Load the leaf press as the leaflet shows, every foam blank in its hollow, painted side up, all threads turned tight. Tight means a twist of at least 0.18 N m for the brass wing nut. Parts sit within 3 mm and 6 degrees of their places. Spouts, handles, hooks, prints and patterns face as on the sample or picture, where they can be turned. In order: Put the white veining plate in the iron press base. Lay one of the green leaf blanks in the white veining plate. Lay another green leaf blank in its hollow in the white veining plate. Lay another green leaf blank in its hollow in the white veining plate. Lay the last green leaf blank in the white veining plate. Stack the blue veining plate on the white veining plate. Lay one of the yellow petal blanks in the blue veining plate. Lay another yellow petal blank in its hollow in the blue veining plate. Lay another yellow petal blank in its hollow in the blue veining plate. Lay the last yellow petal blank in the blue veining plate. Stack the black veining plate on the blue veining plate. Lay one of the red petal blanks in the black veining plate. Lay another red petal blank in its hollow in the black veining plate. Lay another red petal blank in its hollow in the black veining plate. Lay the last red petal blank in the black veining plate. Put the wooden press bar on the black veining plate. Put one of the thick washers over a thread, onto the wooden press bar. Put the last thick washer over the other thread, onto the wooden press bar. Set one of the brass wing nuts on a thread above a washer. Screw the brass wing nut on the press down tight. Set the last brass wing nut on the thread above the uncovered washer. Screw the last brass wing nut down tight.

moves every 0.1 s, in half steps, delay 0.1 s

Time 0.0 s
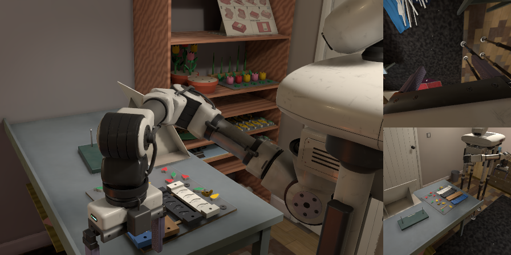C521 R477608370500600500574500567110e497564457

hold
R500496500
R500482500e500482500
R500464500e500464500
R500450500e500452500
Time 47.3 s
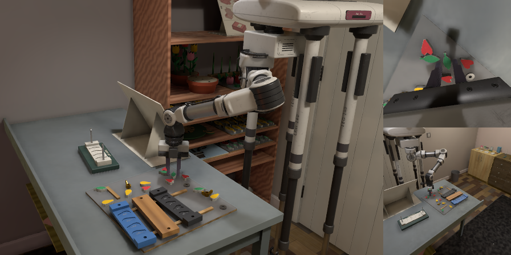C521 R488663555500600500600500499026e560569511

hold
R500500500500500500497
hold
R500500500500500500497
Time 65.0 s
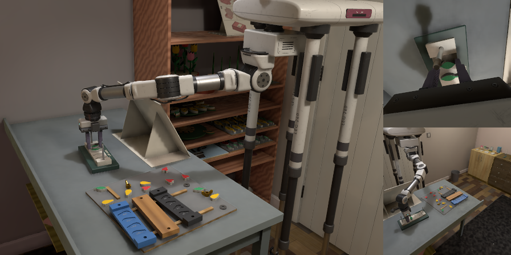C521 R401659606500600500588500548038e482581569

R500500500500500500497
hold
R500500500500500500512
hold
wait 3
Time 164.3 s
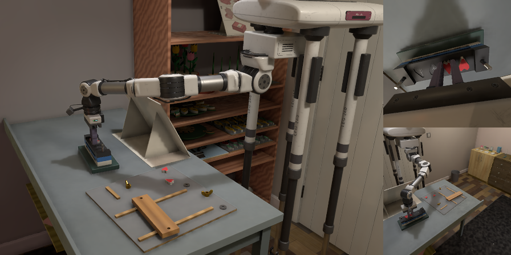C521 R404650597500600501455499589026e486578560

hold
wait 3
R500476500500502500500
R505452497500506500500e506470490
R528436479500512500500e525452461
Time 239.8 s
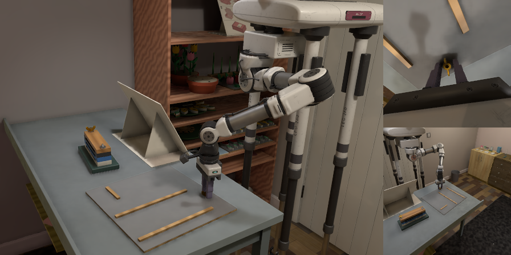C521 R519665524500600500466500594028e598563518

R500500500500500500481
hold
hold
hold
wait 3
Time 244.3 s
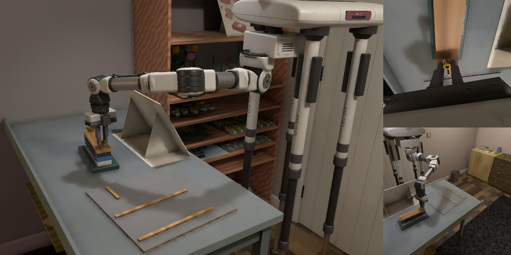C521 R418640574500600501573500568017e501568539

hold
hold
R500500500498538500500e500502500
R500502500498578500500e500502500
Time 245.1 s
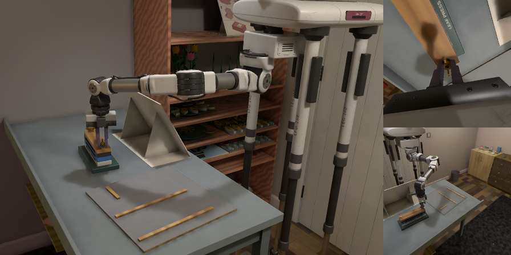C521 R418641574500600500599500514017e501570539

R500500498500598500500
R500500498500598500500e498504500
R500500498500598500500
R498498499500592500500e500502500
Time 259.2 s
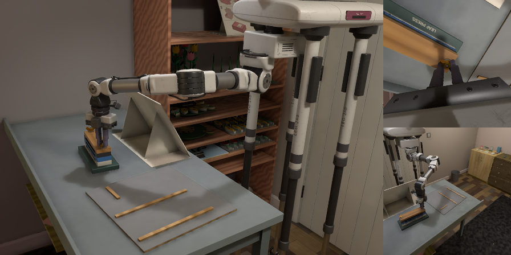C521 R418642574500600500591501458017e501569539

R500502500500542500500
R500500500500494500500
hold
hold
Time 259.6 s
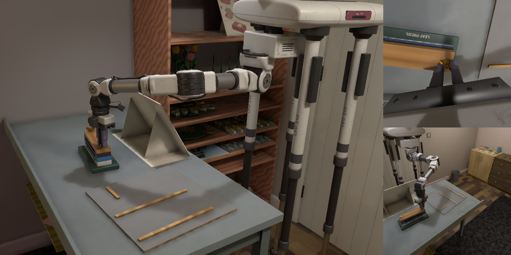C521 R418642574500600500578501437017e501569539

hold
hold
R500500500500500500518
hold
hold
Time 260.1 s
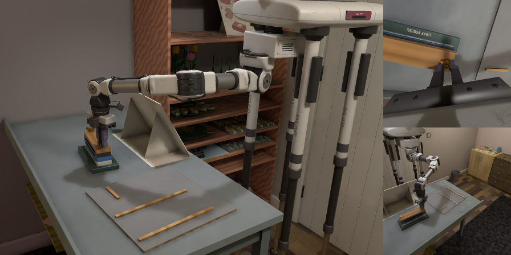C521 R418642573500600500581501441017e501570539

hold
hold
hold
R500480500
R500458500e502472501
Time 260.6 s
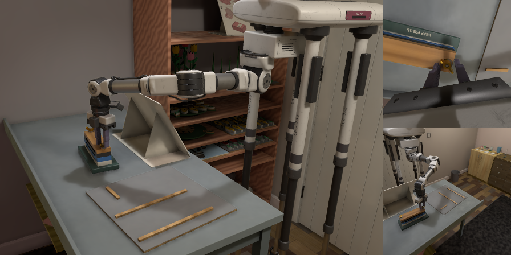C521 R418642574500600500581501441035e501570539

R500430500e503458503
R500414500e507456502
R500410500e503458505
R500416500e504458507
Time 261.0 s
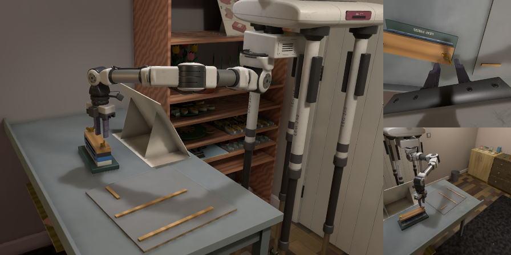C521 R418630574500600500581501441035e502563539

R500434500
R500454502
R500478500
hold
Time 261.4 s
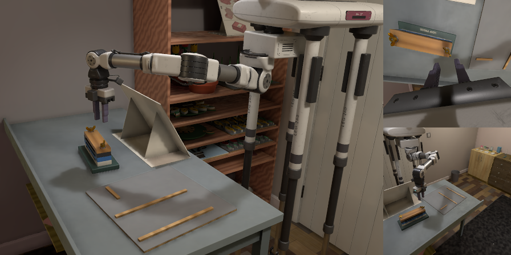C521 R418615573499600500581501441035e503556540

hold
hold
hold
hold
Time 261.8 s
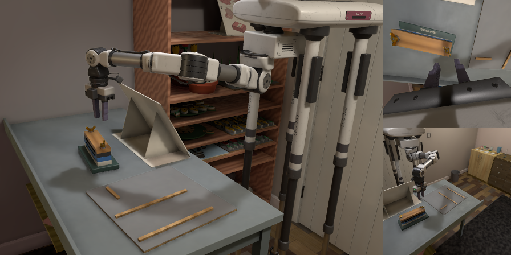C521 R418615573500600500581501441035e503556540

hold
hold
hold
hold
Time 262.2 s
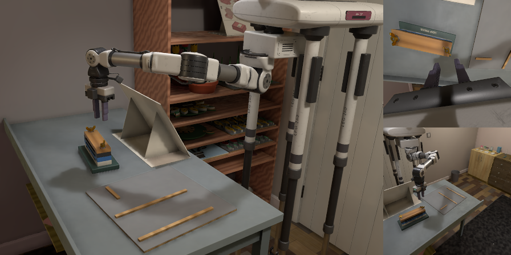C521 R418615573500600500581501441035e503556540

done
